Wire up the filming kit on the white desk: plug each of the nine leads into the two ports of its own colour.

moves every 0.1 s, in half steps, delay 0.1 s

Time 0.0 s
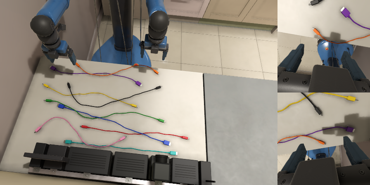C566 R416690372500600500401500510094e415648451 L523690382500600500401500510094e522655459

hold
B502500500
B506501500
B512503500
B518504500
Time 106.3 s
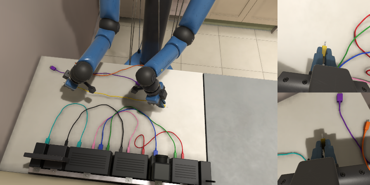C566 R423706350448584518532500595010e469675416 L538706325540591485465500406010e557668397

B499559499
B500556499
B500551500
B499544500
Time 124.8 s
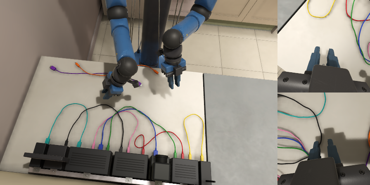C566 R465700335454588489479501598021e479659419 L546691344519589458409499458021e580663430

R444506568502538498500 L477512546502484500500
R442508568500536498500 L477518546502484500500
R442512568500536498500 L477524546502486500500
R444514568500538498500 L477526546502486502500
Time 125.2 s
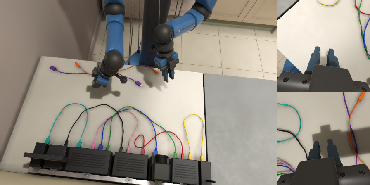C566 R452701351454589503508501600021e476661427 L541694354524589461415500447021e581663432

R444512566500538498500 L479526546502484502500
R442512568500536498500 L477526546502484502500
R442514568500536498500 L477528546502486500500
R444514566500536498500 L477528546502486500500
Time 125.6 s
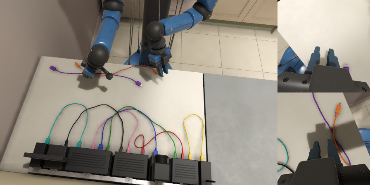C566 R439705366459590515536500593021e474662434 L536700364527590465422500438021e582663433

R444512566500536500500 L477526546502486502500
R446512564500536500500 L477524544502484502500
R451512559500536498500 L481524540502484502500
R463508542500530500500 L485518528502488502500
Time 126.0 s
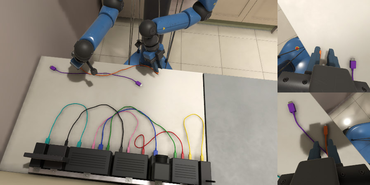C566 R427708381466591526561500580021e473663440 L531706374531590469430499429021e582663433

R479506526500520500500 L492512517502492500500
R490502513500510500500 L497504508
hold
hold
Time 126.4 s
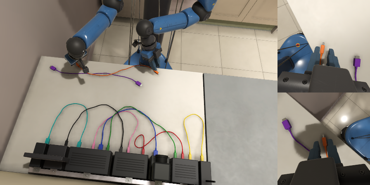C566 R423709386471591530571500571021e473663441 L529708378532590471433500425021e581663432

hold
R500506500 L500508500
R500514500500498500500 L500518500500498502500
R500530500 L502532502
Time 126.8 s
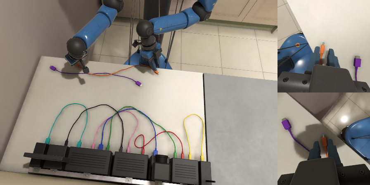C566 R423710386470591530570500571021e473663441 L529710378532590472433500425021e581663432

R500542500 L502544502
R500536500 L502538500
R500524500 L500524500
R500512500 L500512500
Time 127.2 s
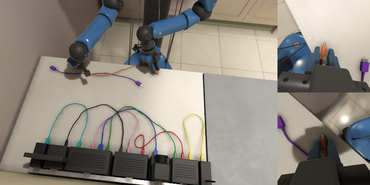C566 R423717386470591530570500571021e473663441 L530718378531591472434499425021e581663433

hold
hold
R500500500500498500479 L500500502500500500479
hold
L500500500
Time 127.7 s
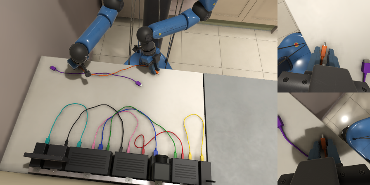C566 R423718386470591529570500572021e473663441 L530719378531591472434499425021e581663433

hold
hold
hold
hold
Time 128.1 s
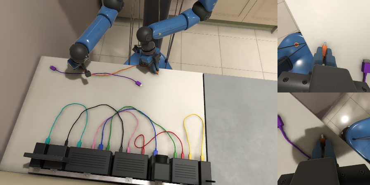C566 R423719386470591529569500572010e473663441 L530719378531591472434499425010e581663433

hold
R500472500 L500472498
R500444496500498502500 L500444496500502500500
R506438487500488500500 L502432482500506500500
R509440473500476500500 L506430466500514500500
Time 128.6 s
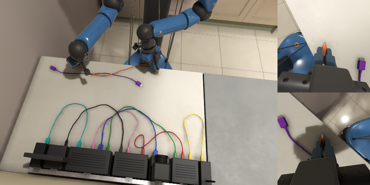C566 R423712385469591529569500572010e473663441 L529713378531591472433499425010e581663433

R511446457502468500500 L506430446500518498500
R517450444502464500500 L508430430500520498500
R517450438500462500500 L507428420500522500500
R519454438500462500500 L507432420500522500500
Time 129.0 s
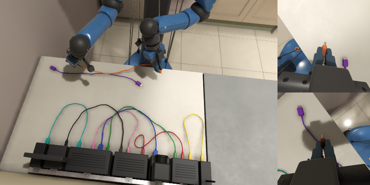C566 R425700376463591522550500586010e472663438 L531697366527591468424500435010e578663430

R521472436500462500500 L509452423498520498500
R523490436500462500500 L509470423498522500500
R525504438498464500500 L507486422498522500500
R527512437498464500500 L507496422498522500500
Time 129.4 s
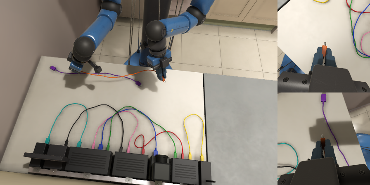C566 R430694362458590510523499597010e472662431 L533686349521591464414500448010e572662423

R529514437500462500500 L509500424500522500500
R533512437500462500500 L509500424500522500500
R537510438498462500500 L507500422498522500500
R540510436498462500500 L507502422498522500500
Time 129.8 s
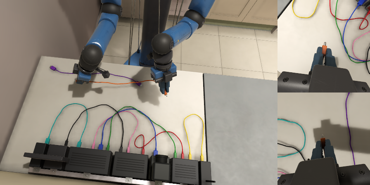C566 R437696348457590498494500600010e472661426 L534685331515591461407500463010e569660415

R544510435500462498500 L507500422500520500500
R548510437500462498500 L507500424500520500500
R550506435498462500500 L507500424500522502500
R554506436498464500500 L507500424500522502500
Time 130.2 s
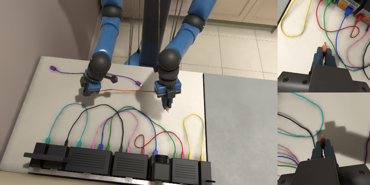C566 R446699333460591486465500594010e474660420 L536686313509591459402500479010e567657404

R558502436500464500500 L509498423498522500500
R562500435500462500500 L509500424498522500500
R564498435500462500500 L506500428500522500500
R566496435500462500500 L506500434500520500500
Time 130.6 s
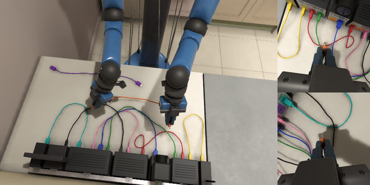C566 R459700318466590475440500580010e476657412 L537686296501591458400500496010e566652393

R570494434500462498500 L506498450498516500500
R572492434498462498500 L503498470498512502500
R574490434498462500500 L501498488
R578488434500462500500 L500498498500502500500
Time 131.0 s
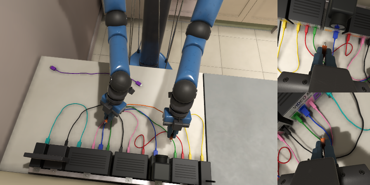C566 R474699303475591466419500559010e480652402 L538686284496591458400499509010e566647384

R580486435500462498500
R580486435498462498500
R578486436498462500500
R571488442500464500500
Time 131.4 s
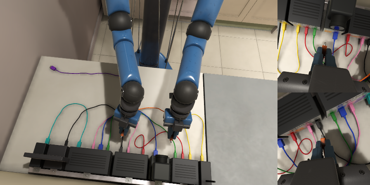C566 R492696288486590460406500533010e485644390 L539686284495591458401500510010e566647384

R551490458500472500500
R531492473500480500500
R513496489500488498500
hold
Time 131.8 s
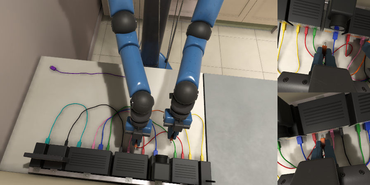C566 R504694278495591458401499511010e489635380 L539686284495591458400499510010e566647384

R498498502498500500500
hold
R500500500
hold
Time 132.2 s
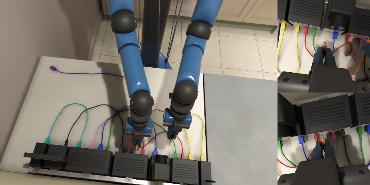C566 R504694278496590457400500509010e489635381 L538686284495591458400499510010e566647384

R500508500e500508498 L500510500e500510500
R500524500e500524498 L500524502e500526500
R500540502e500536498 L500538502e500538502
R500550500e500538498 L500548500e500540502
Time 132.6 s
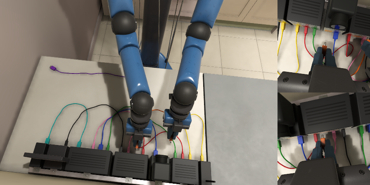C566 R504697278496590457400500509010e489637380 L539689284495591458400499510010e566649384

R500546500e500538498 L500548500e500540500
R500536500e500538500 L500540500e500540500
R500534502e500538500 L500534500e500538500
R500534502e500538498 L500534500e500538500
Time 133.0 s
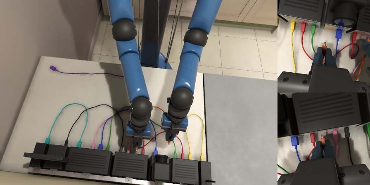C566 R504707277496590457400500509010e489646380 L539699284495591458400499510010e566658384

R500526500e500538500 L500526500e498538498
R500512500e500526500 Le498524498
hold
L500498502
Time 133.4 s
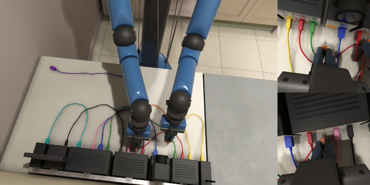C566 R504713278496590457400500509010e489654381 L539705284495591458400499510010e566666384

hold
hold
R498500496
R495502491502502500500
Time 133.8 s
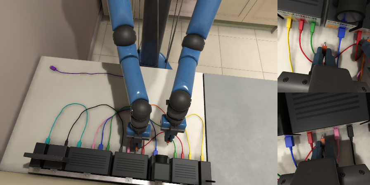C566 R504713278496590457400500509010e489654381 L538705284495591458400499510010e566665384

R495500489
R497498490
R500498486
R500500482
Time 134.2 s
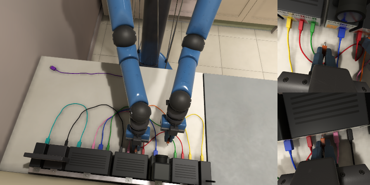C566 R504713275495591458401500510010e489651378 L538705284495591458400499510010e566665384

R497500477
R497500475
R496500479
R498500482
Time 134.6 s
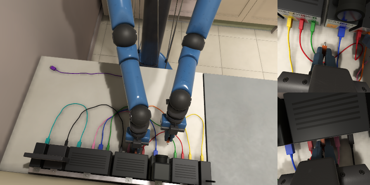C566 R504713273496591459400499510010e490645373 L539704285495590458400499510010e566665384

R499500494
R500500504
R499500508
hold
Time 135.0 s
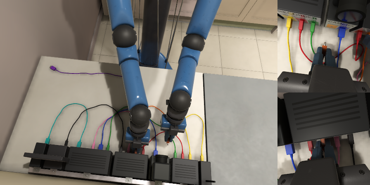C566 R504713273496591458400500510010e489648375 L539705284495591458400499510010e566665384

hold
hold
R500498502500500500500 B500500500
hold
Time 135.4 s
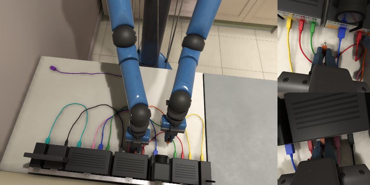C566 R504713273496590457400500510010e489649376 L539705284495591458400499510010e566665384

hold
hold
R500498502500500500510
R500498502500500500506
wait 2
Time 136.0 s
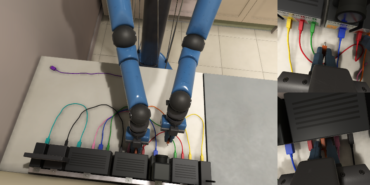C566 R504713273496590458400500510020e489649376 L539705284495591458400499510010e566665384

hold
hold
hold
R500486502
R500472504
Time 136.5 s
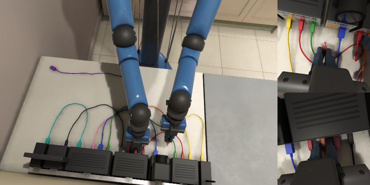C566 R504713274496590458400500510016e489649376 L539705284495591458400499510010e566665384

R501470510500496500500
R502476520500492500513 L498500498
R501486544500482500500 L486512468
R500496570502472500500 L469528434498500500500
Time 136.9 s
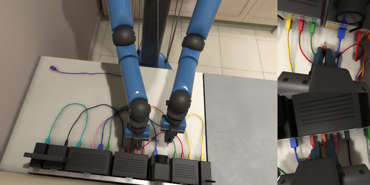C566 R504706277498590457400500505016e489653379 L538705283495591458400499510010e566665383

R500502591502468500500 L474534447
R500502603500466500500 L488534479
R502502609500464500500 L498522498
R504500609500464500500 L502506504
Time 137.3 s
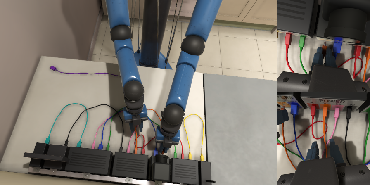C566 R504707298508590458402500480029e484668397 L534713274496590458400500510010e562658375

R502500609500466500500
R502504609502466500500 L502500500
R502506607502466500500
R500506607502466500500
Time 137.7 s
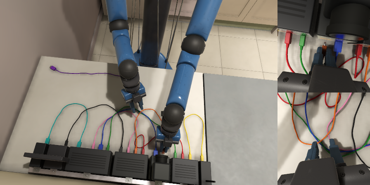C566 R505707322519590462411500455029e480677417 L534713274495590457400500510010e562658375

R502504607502464500500
R502504607500464500500
R502504605500466500500
R503504597502466500500
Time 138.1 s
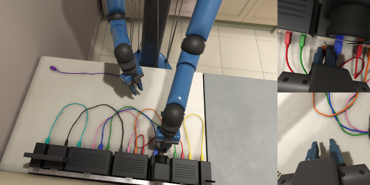C566 R505707345528591468426499433029e476681436 L534713274495590457400500510010e562658375

R501504575502470500500
R501502546502478500500
R501502522502488500500
R501500506
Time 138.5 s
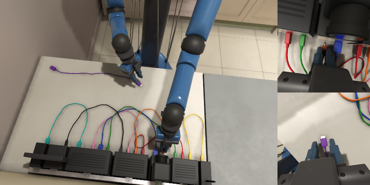C566 R505708360533591475440500420029e474681448 L534713274495590457400500510010e562658375

R500500502
hold
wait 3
R498500500
hold
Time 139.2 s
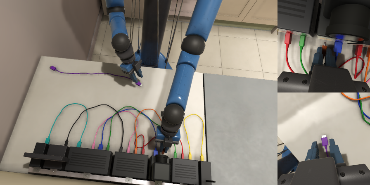C566 R505708360534591475441500419029e474681449 L534713274495590457400500510010e562658375

hold
L499498494
L498498486
L498498480
